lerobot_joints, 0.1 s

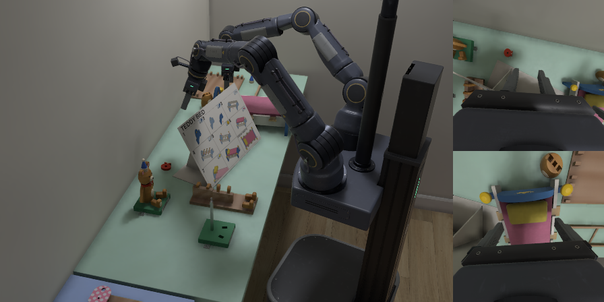R joints 4 53 11 59 -30 73 -8, 620 -222 149, -1 0 -100, 36 -93 0, 109. L joints -19 43 1 73 -38 60 55, 618 108 232, 32 13 -94, 36 -93 0, 40. Torso joints 460. Base. Camera -347 1520 1191, 40 -72 -57, -87 -49 0
{"right_j1.pos": 3.7, "right_j2.pos": 52.5, "right_j3.pos": 10.7, "right_j4.pos": 58.7, "right_j5.pos": -30.1, "right_j6.pos": 73.0, "right_j7.pos": -7.9, "right_grip.pos": 99, "left_j1.pos": -19.0, "left_j2.pos": 42.9, "left_j3.pos": 0.9, "left_j4.pos": 72.8, "left_j5.pos": -38.1, "left_j6.pos": 59.6, "left_j7.pos": 55.5, "left_grip.pos": 36, "t1.pos": 460.1, "forward.pos": 0.0, "left.pos": 0.0, "turn_left.pos": 0.0}

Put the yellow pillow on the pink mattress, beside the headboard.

{"right_j1.pos": 4.4, "right_j2.pos": 48.2, "right_j3.pos": 11.0, "right_j4.pos": 60.8, "right_j5.pos": -29.4, "right_j6.pos": 75.0, "right_j7.pos": -9.2, "right_grip.pos": 99, "left_j1.pos": -19.0, "left_j2.pos": 42.9, "left_j3.pos": 0.9, "left_j4.pos": 72.8, "left_j5.pos": -38.1, "left_j6.pos": 59.6, "left_j7.pos": 55.5, "left_grip.pos": 36, "t1.pos": 460.1, "forward.pos": 0.0, "left.pos": -0.1, "turn_left.pos": 0.0}
